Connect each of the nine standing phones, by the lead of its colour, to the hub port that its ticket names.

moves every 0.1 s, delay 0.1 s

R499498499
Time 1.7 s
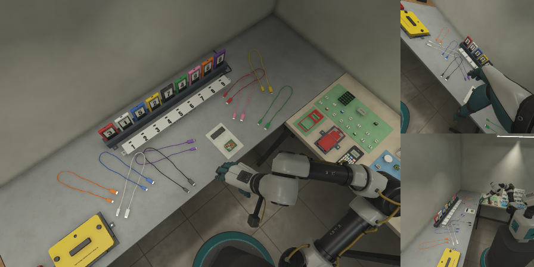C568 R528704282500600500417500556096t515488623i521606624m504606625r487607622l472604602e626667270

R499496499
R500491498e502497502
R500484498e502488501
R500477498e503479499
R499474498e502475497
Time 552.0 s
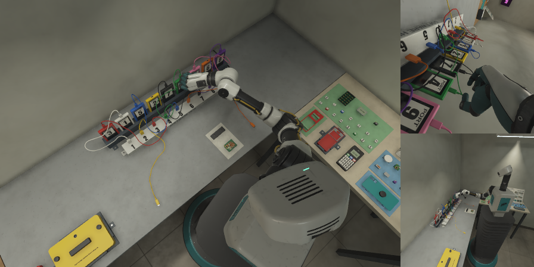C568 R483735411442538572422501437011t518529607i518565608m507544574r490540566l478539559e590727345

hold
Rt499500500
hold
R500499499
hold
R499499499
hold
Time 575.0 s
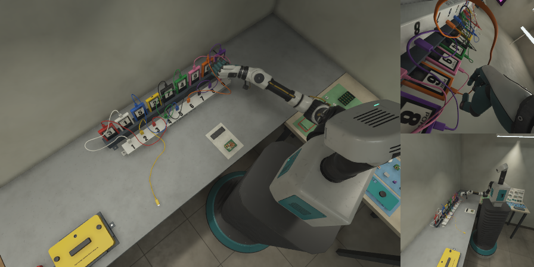C568 R517739437438501578422492438011t518529606i518565607m506543574r490540566l478540559e630736366

R506498495500499497500
R514498491499497493500t500504499i500496499m500500499r500500499l501500500
R521498487499496489500t500502500i500498500m500500501r499500500
R526498486499497486500t500505498i501495498m500500499r500500499
R526499486498498484500t500499501i500500501m500500501r500500501
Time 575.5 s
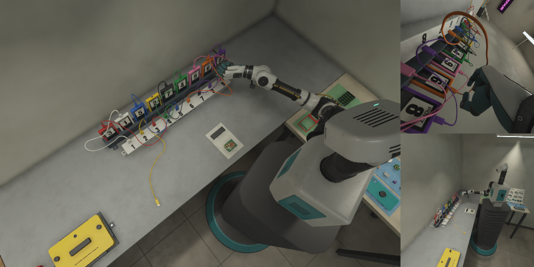C568 R523739433435509576424500435007t518531606i518563607m506543574r490540566l479540559e637732367

R524500485498500483500t500503499i501496499m500500499r500500499l500500499
R521501485497502483500t500498501i500501501m500500501r500500501l500499501
R519502485495505482500t500499501
R518504485491508480500i499502501
R518505485487511480500
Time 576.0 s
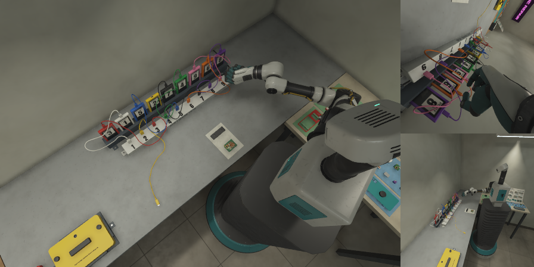C568 R536742426444534576425520437006t518531606i518562607m506543574r490540566l479539560e650721371

R516506484484512480500
R514506482481512481500
R513503477478509481500
R513501474477506481500
R513497473479503481500
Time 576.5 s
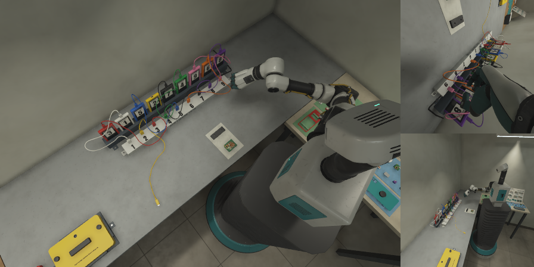C568 R546746416476571566423527443007t518531607i518563608m506543574r490540567l479539560e648719374

R512494472481500482500
R510493477485499485500
R508494483489498489500
R504496491494499494500
hold
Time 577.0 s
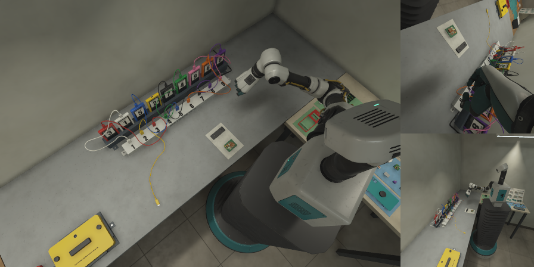C568 R553744404497590544430530435007t518531607i518563608m506543574r490540567l479539560e640720379

hold
hold
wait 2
R498500499
R497500499
hold
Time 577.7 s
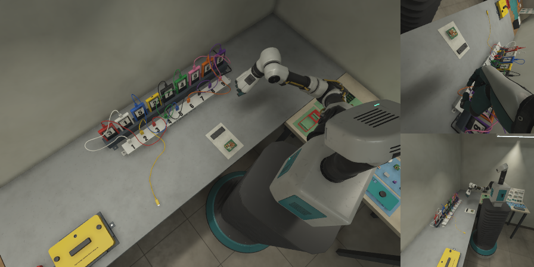C568 R553745404498590544430530435007t518531607i518563608m506543574r490540567l479539560e639720380

hold
hold
B500502500
B502507500
B504515500
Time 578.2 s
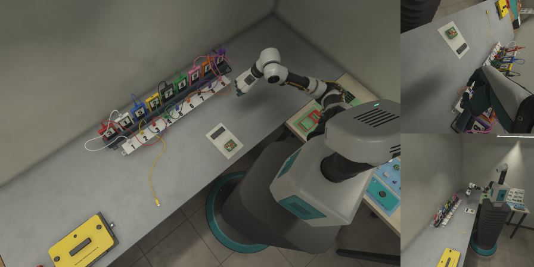C568 R552745404498590543430530435007t518531607i518563608m506543574r490540567l479539560e638721379

B506523500
B508531500
B509538500
B511544500
B512549500
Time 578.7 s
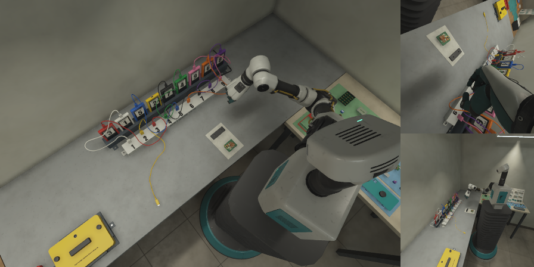C568 R539745393498590544430530435007t518531607i518563608m506543574r490540567l479539560e626722369

R498500500 B514554500
B515558501
B516563501
B516565500
B516566500
